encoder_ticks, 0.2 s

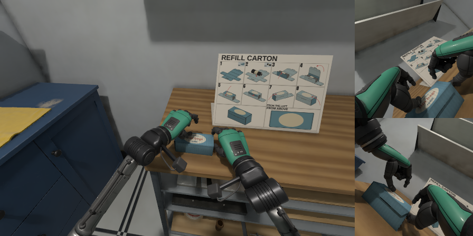R joints 7 20 -22 125 -12 -29 27, 545 -74 58, 73 23 -64, 61 20 77, 16, tips 16 26 124, 15 70 126, 6 44 74, -10 40 66, -21 39 59. L joints 23 16 -25 116 22 -36 0, 576 3 82, 60 -39 -70, -58 39 -72, 19, tips 15 -23 124, 15 -70 126, 6 -44 74, -10 -40 66, -21 -39 60. Torso joints 189. Base. Camera 176 9 428, 79 9 -61, 10 -99 -2
2126,2271,1800,3475,1914,1719,2352,16,16,26,124,15,70,126,6,44,74,-10,40,66,-21,39,59,2312,2229,1764,3369,2297,1638,2044,19,15,-23,124,15,-70,126,6,-44,74,-10,-40,66,-21,-39,60,189,0,0,2048

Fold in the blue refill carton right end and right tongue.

2129,2264,1797,3472,1911,1720,2353,1,20,31,123,15,70,125,6,44,74,-10,41,66,-21,39,59,2308,2227,1761,3359,2297,1645,2043,38,20,-4,126,15,-70,126,6,-43,74,-10,-40,67,-21,-39,60,188,0,0,2048
